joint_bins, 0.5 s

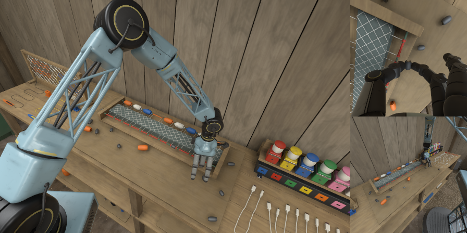R joints 25 49 -36 107 48 39 99, 468 -506 109, 4 0 -100, -99 15 -4, 13, tips 0 -20 175, 30 95 176, 0 16 177, -30 95 176. Torso joints 602. Base. Camera -111 -324 878, 76 -4 -65, 1 -100 7

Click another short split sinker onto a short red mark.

106 139 115 119 139 137 199 0 128 128 128 128 128 128 128 128 128 128 128 128 128 128 128 128
